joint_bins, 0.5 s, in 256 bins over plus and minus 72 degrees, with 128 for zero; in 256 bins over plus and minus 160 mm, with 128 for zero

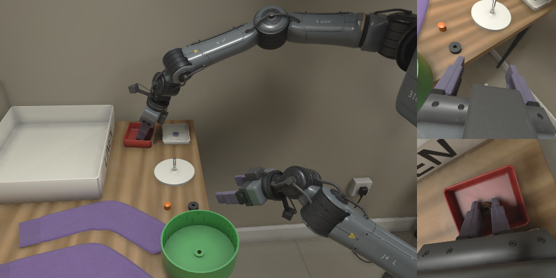R joints 90 28 -127 43 -44 9 -44, 731 -421 21, 39 -13 -91, -33 -94 0, 20. L joints 17 11 -36 105 -35 -48 36, 510 -83 56, 55 -62 -57, -75 -67 0, 75. Torso joints 308. Base. Camera 716 547 649, -18 -81 -56, -98 18 5

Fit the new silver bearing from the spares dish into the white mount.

129 129 128 129 127 128 128 85 128 128 128 128 128 128 128 201 128 128 128 128
